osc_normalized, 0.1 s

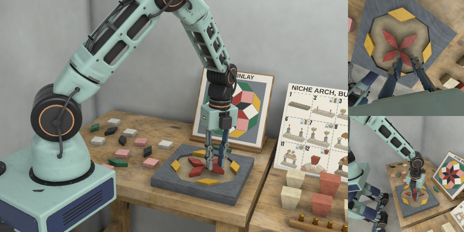R 467 -181 65, 0 0 -100, 83 -55 -1, 28. Base. Camera -520 -667 652, 78 51 -37, 55 -83 2

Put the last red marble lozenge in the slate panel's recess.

[0.002, 0.001, -0.013, 0.000, 0.000, 0.000, 0.65, 0.000, 0.000, 0.000]
